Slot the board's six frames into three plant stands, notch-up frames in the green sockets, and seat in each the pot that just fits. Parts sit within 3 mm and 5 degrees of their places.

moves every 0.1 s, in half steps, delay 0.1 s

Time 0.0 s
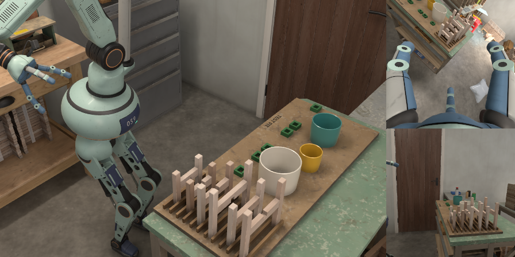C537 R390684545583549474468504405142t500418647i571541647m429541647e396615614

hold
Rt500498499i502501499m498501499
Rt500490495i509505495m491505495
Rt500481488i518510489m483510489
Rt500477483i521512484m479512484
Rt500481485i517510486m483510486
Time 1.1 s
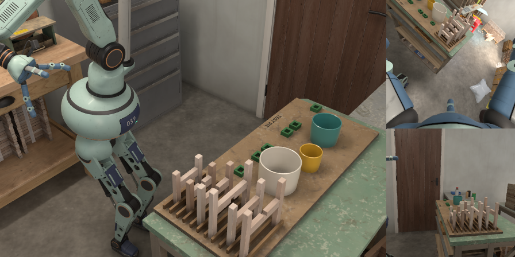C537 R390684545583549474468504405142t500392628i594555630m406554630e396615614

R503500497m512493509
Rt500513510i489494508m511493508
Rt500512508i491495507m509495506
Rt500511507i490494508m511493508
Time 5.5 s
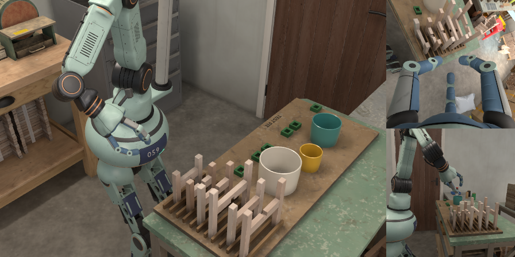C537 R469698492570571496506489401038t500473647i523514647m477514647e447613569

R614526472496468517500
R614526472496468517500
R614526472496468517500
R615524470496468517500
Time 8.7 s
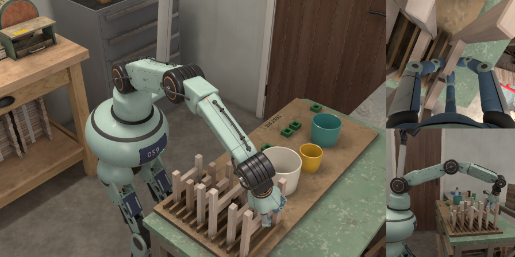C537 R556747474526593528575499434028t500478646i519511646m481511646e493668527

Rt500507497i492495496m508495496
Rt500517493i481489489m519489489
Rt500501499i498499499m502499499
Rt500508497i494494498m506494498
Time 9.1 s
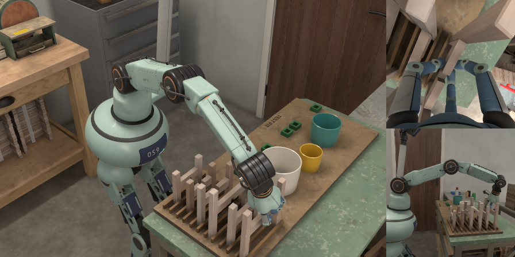C537 R556747474526593528575499434014t500479646i509508644m491508644e493668527

Rt500516493i488488493m512488493
Rt500521489i482485487m518485487
Rt500521489i485486488m515486488
R500494500t500523488
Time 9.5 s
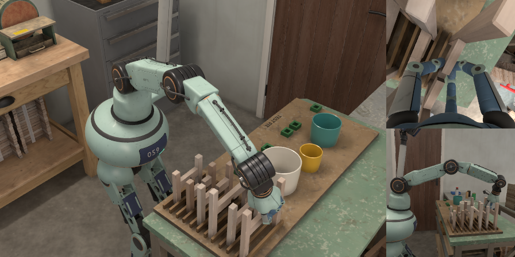C537 R556747474525593528575499434009t500480646i506506643m494506643e493668527

R500482500i486486489m513486489
R500468500t500522489i487485489
R500460500
R500460500m513485489
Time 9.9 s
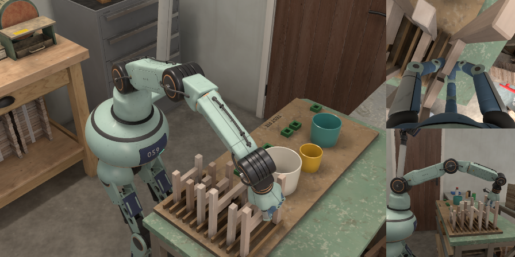C537 R556741474526593528575499434009t500480646i506506643m494506643e492666527

R500466500t500521489i482487486m518487486
R500478500
hold
hold
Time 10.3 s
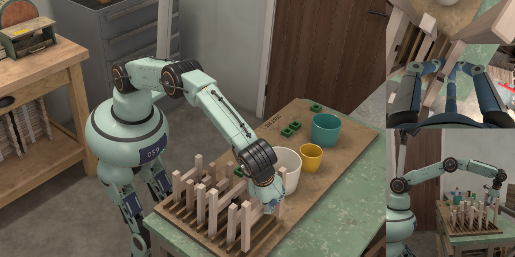C537 R556736474526593528575499434008t500480646i505506643m494506643e492664528

hold
R501478501
R504452504
R516426521
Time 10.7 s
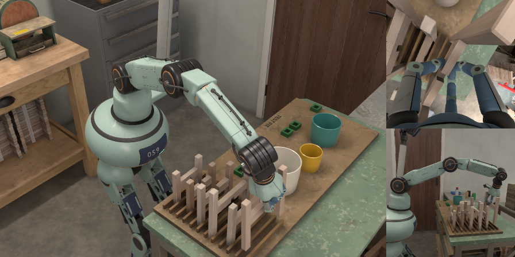C537 R557731474526593528575499434008t500480646i505506643m494506643e492663528

R529412539
R547416560
R562434576501498501500
R571452589
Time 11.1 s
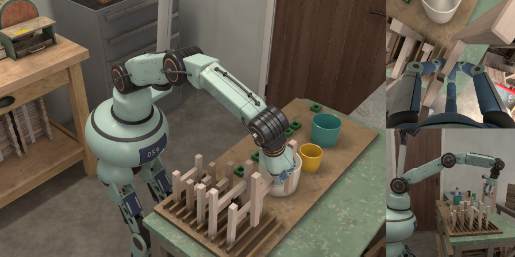C537 R568713489525593528576499435008t500480646i505506643m494506643e495655536

R574472592499500501500
R575484594499500501500
R575492597
R573496598
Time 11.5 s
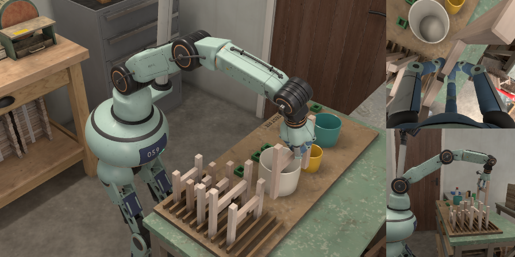C537 R583710507524593527576500435008t500480646i505506643m494506643e502649547

R570500601
R566500605500500500500i484486486
R561500606
R557498610500500500500
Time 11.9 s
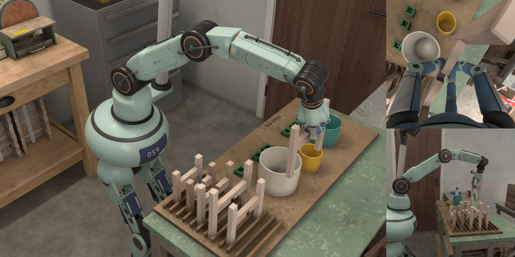C537 R597710530524593527576500435008t500480646i505506643m494506643e507647558

R551500612
R544500613501500501500
R541500616
R538498616500498500500
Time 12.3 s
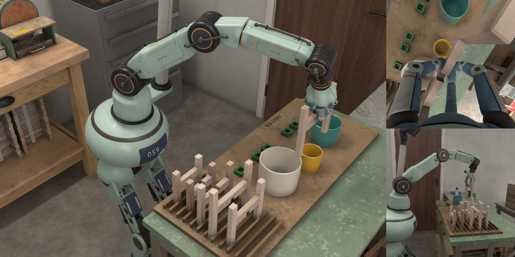C537 R607710555523593527576501435008t500480646i505506643m494506643e512645569

R535498618
R530500618499500501500
R527500621
R522500622
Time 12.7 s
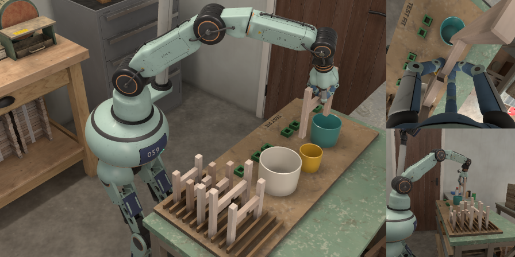C537 R614710581522594526576500435008t500480646i505506643m494506643e515644580

R519500622
R518504620501500501500
R518510623
R519520622
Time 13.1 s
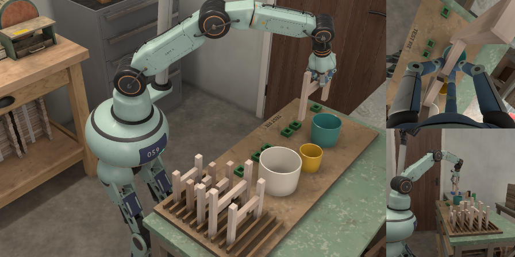C537 R618712608521594527576501435008t500480646i505506643m494506643e518645592

R517532616500498500500
R515552604
R513574590500500500500
R508586560
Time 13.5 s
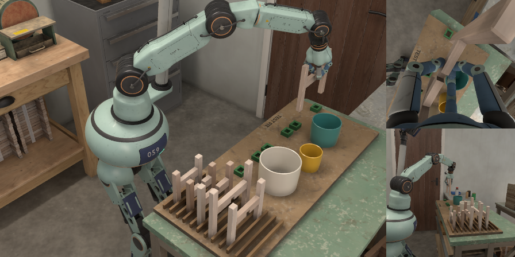C537 R621723632521594526576501435008t500480646i505506643m494506643e523652603

R504584531
R501568513
R500548503
R500528500
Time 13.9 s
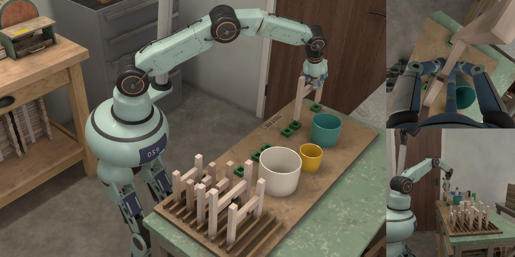C537 R622738636521594527576501435008t500480646i505506643m494506643e525657605

R499516499
hold
hold
R500498500
hold
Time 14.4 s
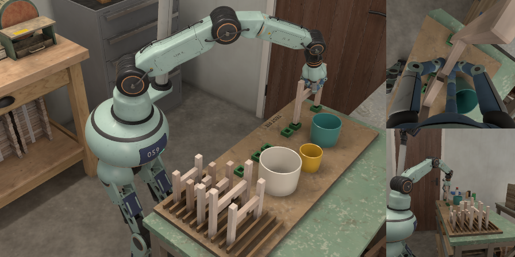C537 R622741636521594527576501435008t500480646i505506643m494506643e526657605

R500500500499500501500
R503500500497500503500
R504504502497500503500
R503512500498500504500
R501520499
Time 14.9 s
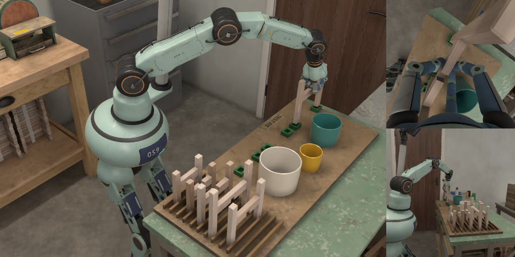C537 R622741636519595525576501435008t500480646i505506643m494506643e527660606

R501522499
R500522500
R499518501
R500510500
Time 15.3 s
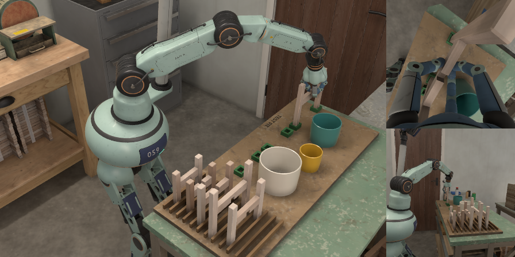C537 R622746636519595525576502435008t500480646i505506643m494506643e528662606

R499504499i485485487
Ri483487486
hold
hold
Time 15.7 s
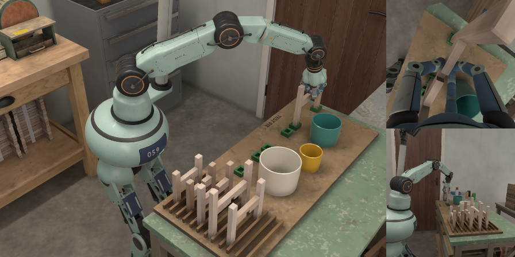C537 R622747636519595525576502435008t500480646i505506643m494506643e528662606

Rt500516492i487490490m513490490
R501502501t500506498i495496497m505497497
Rt500499500i501500500m499500500
Rt500497500i503502500m498501500
Rt500495500i504502500m496502500
